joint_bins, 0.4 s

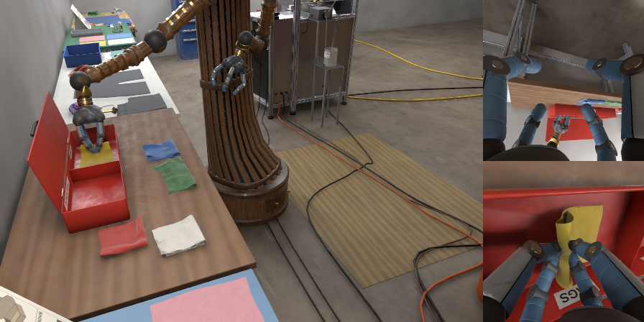R joints -48 -50 121 48 63 -70 -16, -86 -1005 895, 33 -24 -91, 10 -95 29, 4, tips 0 -11 180, 12 4 181, 1 13 180, -11 -2 181. L joints -32 -20 -45 126 5 -80 -76, 55 -262 959, -13 -58 -81, 81 41 -42, 99, tips 0 60 179, 59 0 179, 0 -59 179, -60 0 179. Torso joints 531. Base. Camera 1195 -1753 1599, -50 70 -51, 83 56 -3

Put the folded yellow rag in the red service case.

127 127 128 125 128 129 127 0 128 128 128 128 128 128 128 128 128 128 128 128 128 128 128 128 128 128 128 130 128 128 128 128 128 128 128 128 128 128 128 128 128 128 128 128
